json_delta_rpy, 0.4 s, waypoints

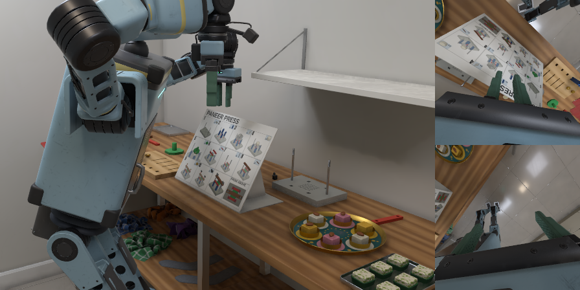R 290 -320 441, 0 0 -100, 0 -100 0, 110. L 327 257 329, 1 1 -100, -85 52 0, 24. Base. Camera 297 -1358 603, 1 97 -25, 100 0 2

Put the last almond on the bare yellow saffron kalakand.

{"right": {"position": {"x": -0.4, "y": 0.0, "z": 0.1}}, "left": {"position": {"x": -0.4, "y": 0.0, "z": 0.1}}, "base": {"forward": -19.2, "left": 69.5, "turn_left": -1.0}}
